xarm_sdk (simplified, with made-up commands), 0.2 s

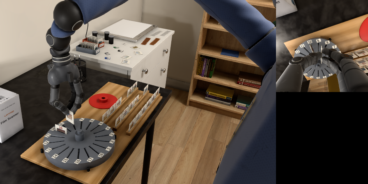R 719 154 121, -9 0 -100, -20 -98 2, 0, tips 0 -11 176, 15 8 178, -15 9 178. Camera 64 755 700, 45 -74 -50, -83 -55 7
arm.set_servo_cartesian([719.2, 154.1, 121.3, 178.7, 5.0, -11.4])
arm.set_gripper_position(0)
arm.move_thumb(0.0, -10.9, 176.0)
arm.move_index(15.2, 8.4, 177.6)
arm.move_middle(-15.2, 9.0, 177.7)

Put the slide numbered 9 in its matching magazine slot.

arm.set_servo_cartesian([721.6, 164.3, 108.0, 179.1, 5.2, -9.7])
arm.set_gripper_position(3)
arm.move_thumb(0.0, -1.2, 171.1)
arm.move_index(15.2, -0.2, 174.8)
arm.move_middle(-15.2, 1.3, 174.6)
